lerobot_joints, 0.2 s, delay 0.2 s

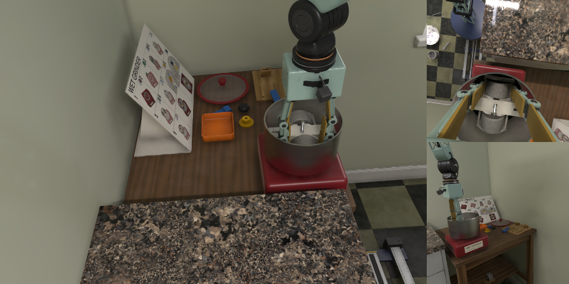R joints -37 41 115 -1 24 37, 589 413 181, 1 0 -100, 0 100 0, 78. Torso joints 242. Camera -89 592 850, 72 6 -69, -1 -100 -10
{"j1.pos": -36.5, "j2.pos": 41.1, "j3.pos": 114.8, "j4.pos": -0.6, "j5.pos": 23.9, "j6.pos": 37.2, "grip.pos": 44, "t1.pos": 242.2}

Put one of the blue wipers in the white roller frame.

{"j1.pos": -36.5, "j2.pos": 37.4, "j3.pos": 114.0, "j4.pos": -0.5, "j5.pos": 28.3, "j6.pos": 37.0, "grip.pos": 44, "t1.pos": 242.2}
